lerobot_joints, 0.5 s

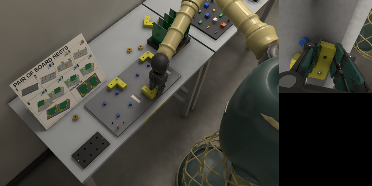R joints 93 46 71 129 -99 -76 15, 540 -113 32, 0 0 -100, -94 35 0, 29. Torso joints 706. Base. Camera 324 639 1317, 20 -46 -86, -92 -39 0
{"j1.pos": 93.1, "j2.pos": 45.8, "j3.pos": 70.7, "j4.pos": 129.2, "j5.pos": -99.3, "j6.pos": -75.5, "j7.pos": 14.5, "grip.pos": 26, "t1.pos": 706.4, "forward.pos": 0.0, "left.pos": 0.0, "turn_left.pos": 0.0}

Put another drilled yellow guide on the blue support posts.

{"j1.pos": 92.8, "j2.pos": 45.6, "j3.pos": 70.3, "j4.pos": 129.1, "j5.pos": -99.9, "j6.pos": -75.0, "j7.pos": 14.7, "grip.pos": 18, "t1.pos": 706.4, "forward.pos": 0.0, "left.pos": 0.0, "turn_left.pos": 0.0}
